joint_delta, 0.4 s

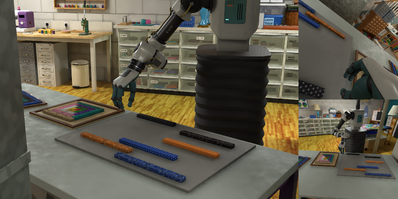R joints -17 39 124 4 -79 61, 359 -415 896, 1 -1 -100, 77 -64 2, 26, tips 15 26 124, 24 67 125, 6 67 125, -10 40 66, -21 39 60. Torso joints 399. Base. Camera 1732 -69 1316, -95 -17 -27, -18 98 0

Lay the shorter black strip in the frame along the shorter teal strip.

R495515491512514511501t499499500i500500500m500500500r500500499l500500500 B473551593
